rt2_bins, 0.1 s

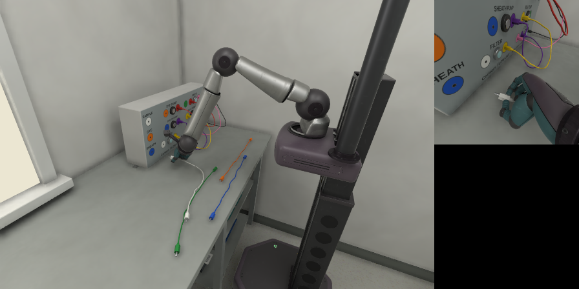R 640 58 869, 49 10 -86, 20 -98 0, 2, tips 18 35 105, 18 58 107, 6 45 63, -10 42 56, -22 41 51. Base. Camera 73 862 1455, 34 -82 -45, -92 -40 4

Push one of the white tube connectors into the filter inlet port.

0 125 143 145 130 123 127 255 127 125 130 127 131 131 128 128 128 128 128 128 128 128 128 128 128 128
